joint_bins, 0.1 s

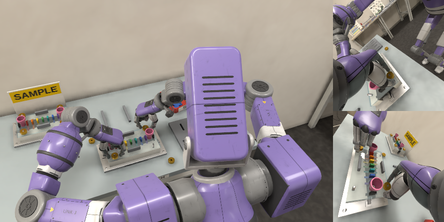R joints 125 30 -90 100 80 -53 15, 544 36 64, 0 0 -100, 53 85 0, 18, tips 12 24 124, 15 68 126, 7 45 63, -10 43 57. L joints 89 55 -43 106 107 -90 -56, 452 186 66, 0 -1 -100, 20 98 -1, 17, tips 17 -25 124, 15 -69 126, 7 -45 63, -10 -43 56. Torso joints 280. Camera -231 289 953, 65 -29 -70, -37 -93 4

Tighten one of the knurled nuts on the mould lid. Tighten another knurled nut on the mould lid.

131 129 131 131 132 124 127 62 128 128 128 128 128 128 128 129 130 128 128 129 133 127 129 125 130 124 131 58 128 128 128 128 128 128 127 127 129 128 128 129 128
